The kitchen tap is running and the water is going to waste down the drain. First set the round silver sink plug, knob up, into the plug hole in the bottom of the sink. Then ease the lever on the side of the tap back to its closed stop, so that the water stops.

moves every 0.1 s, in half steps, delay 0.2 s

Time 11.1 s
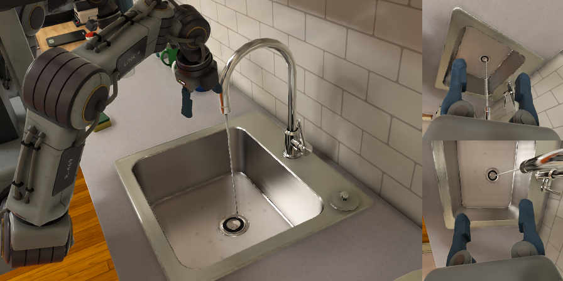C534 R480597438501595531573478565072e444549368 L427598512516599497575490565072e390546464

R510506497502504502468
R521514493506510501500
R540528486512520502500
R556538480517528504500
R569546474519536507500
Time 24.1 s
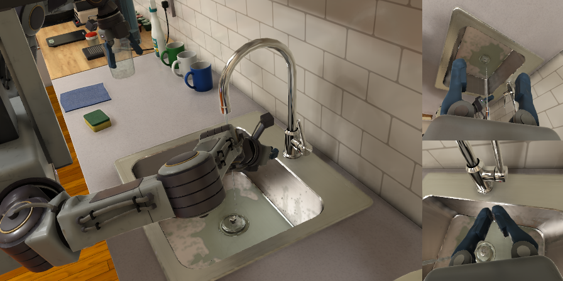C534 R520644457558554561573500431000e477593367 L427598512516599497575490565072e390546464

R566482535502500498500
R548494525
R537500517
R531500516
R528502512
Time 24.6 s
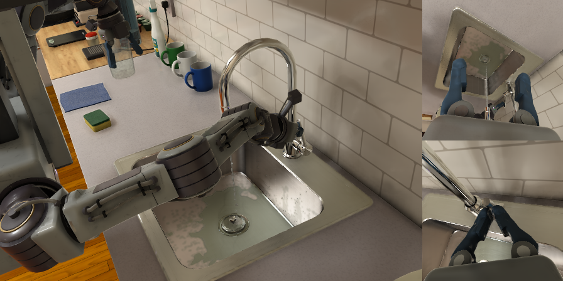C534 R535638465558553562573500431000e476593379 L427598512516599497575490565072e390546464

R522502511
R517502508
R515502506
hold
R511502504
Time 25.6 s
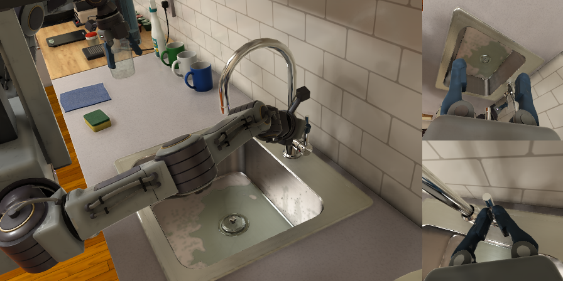C534 R540638467558553562573500432000e474596385 L427599512516599497575490565072e390546464

hold
hold
R501502496
R491500483500502500540
R473494466500502500540
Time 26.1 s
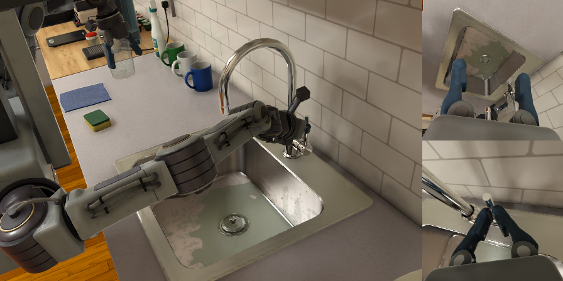C534 R540638467558553562573500432000e474596385 L427599512516599497575490565072e390546464

R452486448500500500540
R441478440500500500540
R441472440500500500540
R450474449498500500540
R462480463498498500540
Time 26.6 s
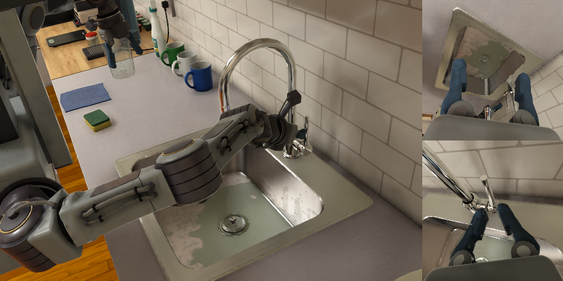C534 R533635458559553561572500431018e476591373 L427598512516599497575490565072e390546464

R479490479498498500540
R490496489
hold
hold
hold
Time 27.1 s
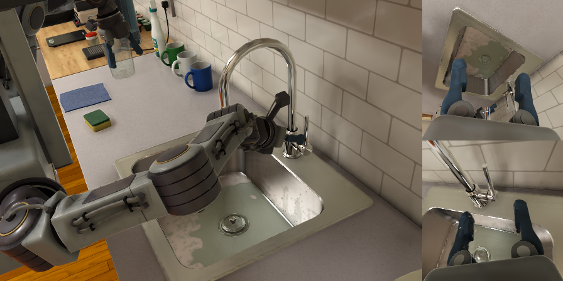C534 R527632452559553561573499431063e476587363 L427598512516599497575490565072e390546464

hold
hold
hold
hold
hold
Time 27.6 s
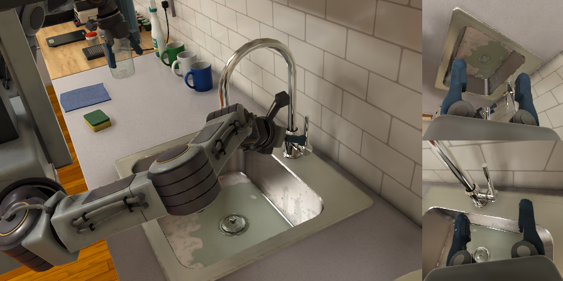C534 R526632452558553561573500431072e476587363 L427598512516599497575490565072e390546464

hold
hold
hold
hold
hold
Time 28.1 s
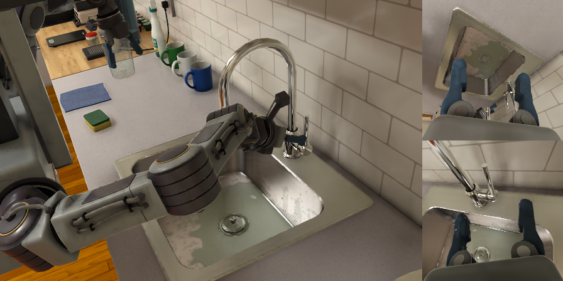C534 R526632452558553561573500431072e476587363 L427598512516599497575490565072e390546464

hold
hold
hold
hold
hold
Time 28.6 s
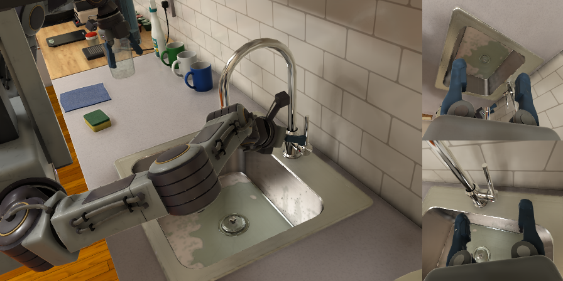C534 R526632452558553561573500431072e476587363 L427598512516599497575490565072e390546464

hold
hold
hold
hold
hold
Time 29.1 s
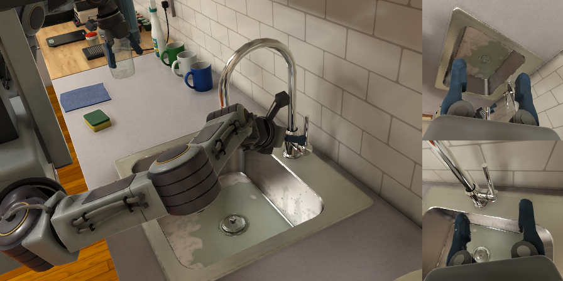C534 R526632452558553561573500431072e476587363 L427598512516599497575490565072e390546464

done
